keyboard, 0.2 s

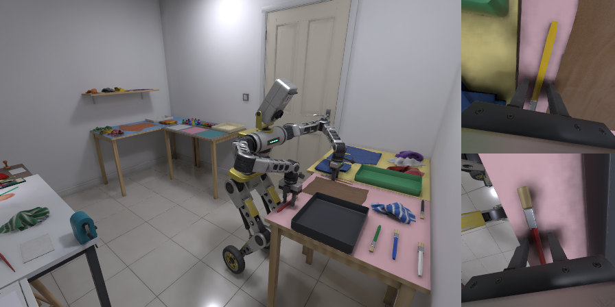R 299 657 1036, 0 100 0, 73 0 -68, 37. L 665 656 1316, 0 100 0, -70 0 -71, 37. Base. Camera 1429, -1 34 94, 100 2 0

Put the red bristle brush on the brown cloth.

R> x4 L> x4
